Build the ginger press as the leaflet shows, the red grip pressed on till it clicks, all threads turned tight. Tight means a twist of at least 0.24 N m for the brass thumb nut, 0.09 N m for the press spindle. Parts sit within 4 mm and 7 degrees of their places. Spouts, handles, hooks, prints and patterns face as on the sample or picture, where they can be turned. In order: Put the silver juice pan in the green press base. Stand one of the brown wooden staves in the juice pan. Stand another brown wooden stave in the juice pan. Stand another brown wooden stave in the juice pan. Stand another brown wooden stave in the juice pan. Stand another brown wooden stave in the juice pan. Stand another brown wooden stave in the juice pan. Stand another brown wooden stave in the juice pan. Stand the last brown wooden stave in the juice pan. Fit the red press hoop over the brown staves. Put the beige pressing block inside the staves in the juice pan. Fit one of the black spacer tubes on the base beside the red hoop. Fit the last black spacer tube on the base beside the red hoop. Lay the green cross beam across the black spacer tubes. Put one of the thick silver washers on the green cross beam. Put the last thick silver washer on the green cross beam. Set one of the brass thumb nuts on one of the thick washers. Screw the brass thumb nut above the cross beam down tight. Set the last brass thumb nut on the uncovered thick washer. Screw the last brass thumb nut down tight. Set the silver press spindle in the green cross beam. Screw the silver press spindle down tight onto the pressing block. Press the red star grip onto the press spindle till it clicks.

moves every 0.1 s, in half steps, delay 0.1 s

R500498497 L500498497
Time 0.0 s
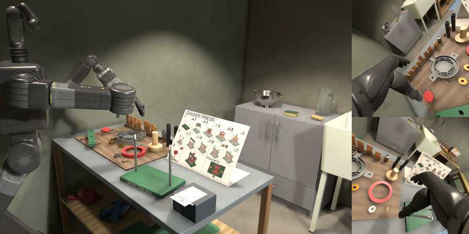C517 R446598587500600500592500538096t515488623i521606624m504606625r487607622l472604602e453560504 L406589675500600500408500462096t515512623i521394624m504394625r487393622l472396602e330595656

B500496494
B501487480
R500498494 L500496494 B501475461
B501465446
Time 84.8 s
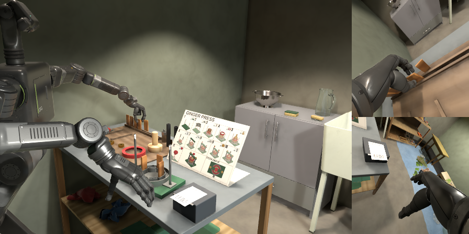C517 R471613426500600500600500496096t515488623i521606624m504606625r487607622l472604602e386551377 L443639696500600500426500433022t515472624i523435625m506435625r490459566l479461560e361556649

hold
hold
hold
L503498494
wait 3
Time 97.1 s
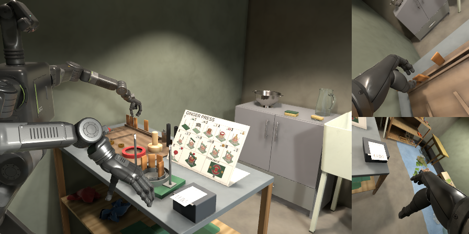C517 R471613426500600500600500496096t515488623i521606624m504606625r487607622l472604602e386551377 L435631704491599510426500432022t515472624i524435625m506435625r490460566l479461560e357553650

hold
hold
L503498494
L504498493
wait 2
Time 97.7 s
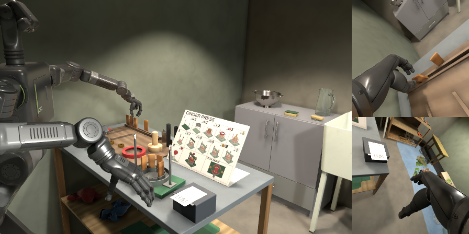C517 R471613426500600500600500496096t515488623i521606624m504606625r487607622l472604602e386551377 L435632703491599510426500433022t515472624i524435625m506435625r490460566l479461560e357553650

hold
L500506500
L500516503
L500528503
L500532500
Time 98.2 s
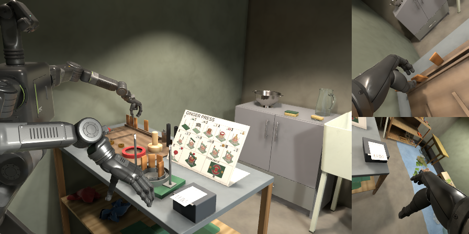C517 R471613426500600500600500496096t515488623i521606624m504606625r487607622l472604602e386551377 L435633704491599510426500432022t515472624i524435625m506435625r490460566l479461560e358554649

L500528500
L501518499
hold
L499500499
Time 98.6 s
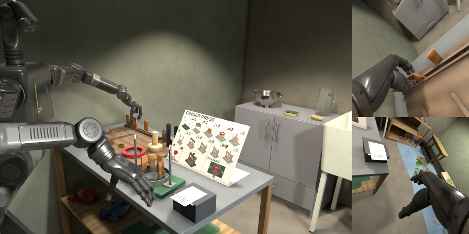C517 R471613426500600500600500496096t515488623i521606624m504606625r487607622l472604602e386551377 L436639704491599510426500433022t515472624i524435625m506435625r490460566l479461560e360555649

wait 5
L500498500
hold
hold
hold
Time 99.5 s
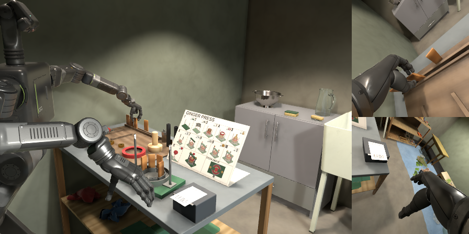C517 R471613426500600500600500496096t515488623i521606624m504606625r487607622l472604602e386551377 L435639704491599510426500432022t515472624i524435625m506435625r490460566l479461560e360555649

Lt500495500i500505500m500505500
hold
Li500505500m500505500
Lt500496500i500505500m500506500
Lt500496500i500505500m500505500
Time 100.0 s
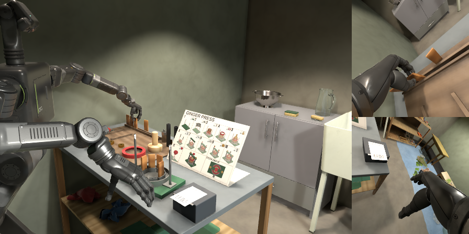C517 R471613426500600500600500496096t515488623i521606624m504606625r487607622l472604602e386551377 L435639704491599510426500432012t515467624i524440625m506440626r490460566l479461560e360555649

Li500505500m500506500
Lt500496500i500506500m500506500
Lt500496499i499502499m500502499
L500498500t501488496i498505498m500504497r500500498l500500498
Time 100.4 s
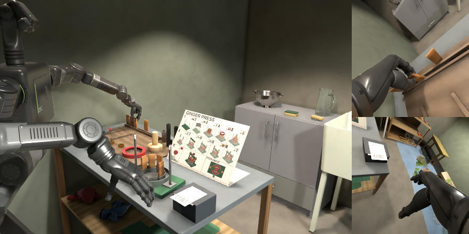C517 R471613426500600500600500496096t515488623i521606624m504606625r487607622l472604602e386551377 L435639704491599510426500433006t515466625i524445626m506446626r490460566l479461560e360555649

Lt502479492i498507496m499507495r500500497l501500497
L500492500t503479492i498510496m499510495
L500480497t503479492i498511496m499511495r500500497l501499497
L500456497i498511496r500500497
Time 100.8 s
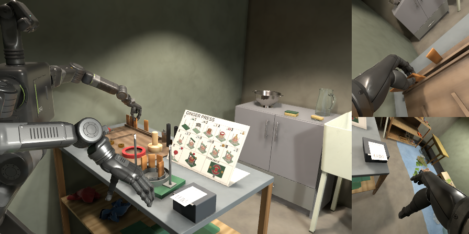C517 R471613426500600500600500496096t515488623i521606624m504606625r487607622l472604602e386551377 L435638704491599510426500433003t515463624i524445625m506445625r490460563l479461557e360555649

L501430493500502500500l500500498
L506418473500510500500r500500497l500500498
L513426443500520500500
L521446406501530501500t502479492r500499497l500499498
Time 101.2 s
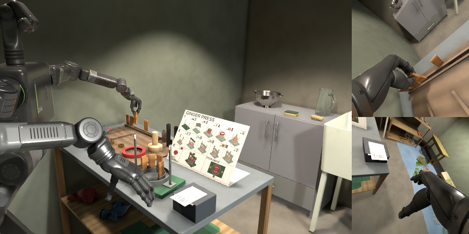C517 R471613426500600500600500496096t515488623i521606624m504606625r487607622l472604602e386551377 L436625701491599511423500436003t515464624i524445625m507445626r490460560l479460554e355553650

L526468378503540503500
L531482361503546503500
L532486356501548501500r500499499l500499498
L532486356501548501500
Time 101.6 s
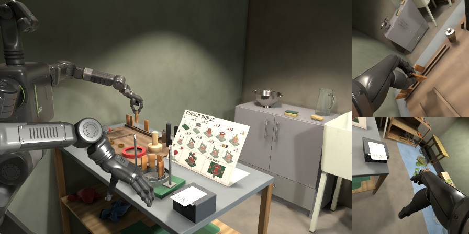C517 R471613426500600500600500496096t515488623i521606624m504606625r487607622l472604602e386551377 L441619677494599515409501459003t515463624i524445625m507445626r490459558l478459553e347551649

L531486355501548501500
L531486355501548501500r499499499
L532488354501548501500
L532488356503550503500
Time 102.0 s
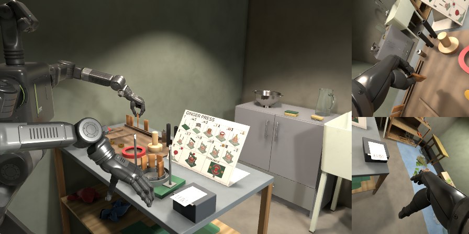C517 R471613426500600500600500496096t515488623i521606624m504606625r487607622l472604602e386551377 L448616648499598519400500491003t515463624i524445625m507445626r490458557l478458551e348551649

Re499500499 L531486358503548503500e552496500
L531484358501548501500
L532484359501548501500
L529488359501548501500
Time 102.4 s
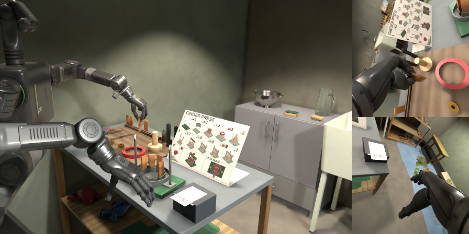C517 R471613425500600500600500496096t515488623i521606624m504606625r487607622l472604602e386552377 L454613620504598521403499524003t515463624i524445625m507445626r490458556l478458551e358551650

L529486356501548499500
L529486356501548499500e590494481
L529486359501548499500e600488471
L531484361501548499500
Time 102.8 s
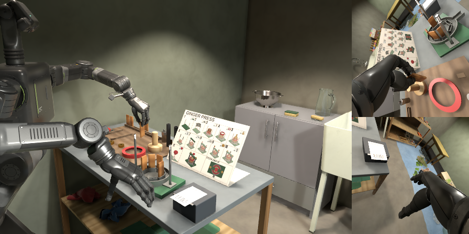C517 R471613425500600500600500496096t515488623i521606624m504606625r487607622l472604602e386552377 L460611591511597520416498555003t515463624i524445625m507445626r490458556l478458551e375551647

L529486359501548499500
L529484359501548499500
L528486361501548496500
L529486362501548496500e600492424
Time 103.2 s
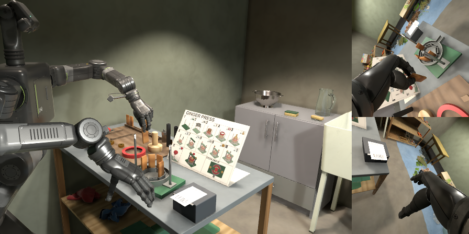C517 R471613425500600500600500496096t515488623i521606624m504606625r487607622l472604602e386552377 L467608563518597517439497579003t515463624i524445625m507445626r490458556l478458551e396549638

L528486361500548497500e596486417
L529484362501546499500
L528490366501546499500
L526504381500542497500
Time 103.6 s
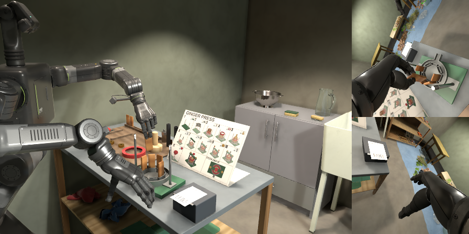C517 R471613425500600500600501496096t515488623i521606624m504606625r487607622l472604602e386552377 L473606535524596512468497595003t515463624i524445625m507445626r490458556l478458551e415547622

L516538413500530497500
L510568449500518497500
L502592480e512548473
L499588499e504544484
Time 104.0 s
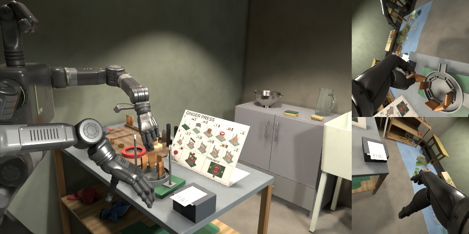C517 R471613425500600500600500496096t515488623i521606624m504606625r487607622l472604602e386552377 L477615518526596507487496599003t515463624i524445625m507445626r490458556l478458551e426553607

L497562503e501532490
L497534503e501522493
Le501508496
L499500501
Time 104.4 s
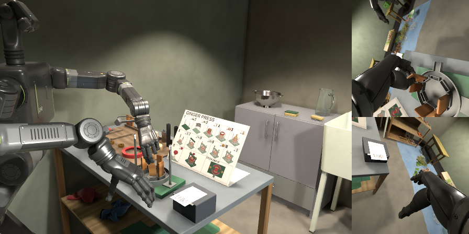C517 R471613425500600500600500496096t515488623i521606624m504606625r487607622l472604602e386551377 L477627518527596507487497599003t515463624i524445625m507445626r490458556l478458551e426560605

hold
L497498503500502500500
L497498503t503479492m499511494r500499499
hold
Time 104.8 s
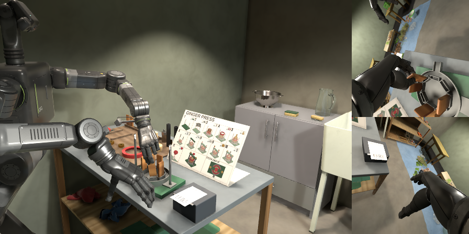C517 R471613425500600500600500496096t515488623i521606624m504606625r487607622l472604602e386551377 L477627518527596507487497599003t515463624i524445625m507445626r490458556l478458551e426560605

L499500501
L497506503499500499500
L496512504496500499500
L497512506
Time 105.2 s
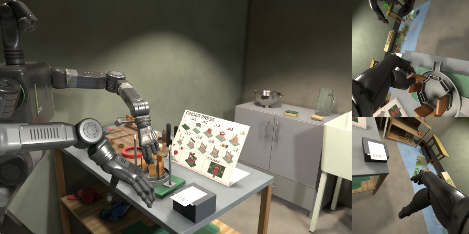C517 R471613425500600500600500496096t515488623i521606624m504606625r487607622l472604602e386551377 L477628518527596506487497599003t515463624i524445625m507445625r490457556l478458551e426560605

L497506503
hold
L494498500
L494498500
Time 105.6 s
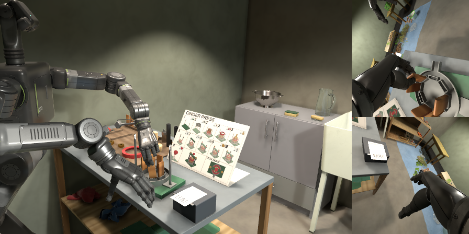C517 R471613425500600500600500496096t515488623i521606624m504606625r487607622l472604602e386551377 L477629518527596505487498599003t515463624i524445625m507445625r490457556l478458551e425562605

hold
L500500503499502504500
L503502503496502507500
L509506505495500511500
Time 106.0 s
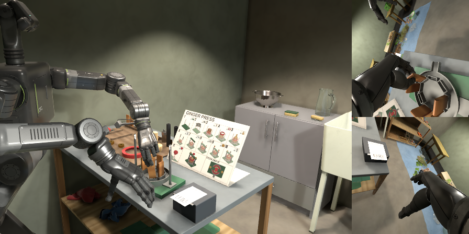C517 R471613425500600500600500496096t515488623i521606624m504606625r487607622l472604602e386551377 L477629518526597504488499599003t515463624i524445625m507445625r490457556l478458551e425562605

L510508507495500514500
L511510508493500516500
L509512505495500514500
L504514504
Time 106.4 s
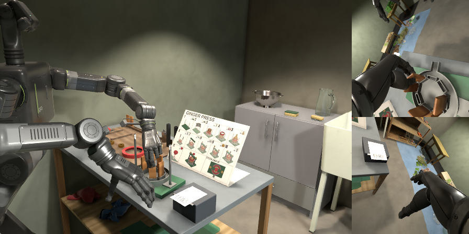C517 R471613425500600500600500496096t515488623i521606624m504606625r487607622l472604602e386551377 L479632519516599500488502599003t515463624i524445625m507445625r490457556l478458551e425565604

L501512501
L499508501
L499502501
hold
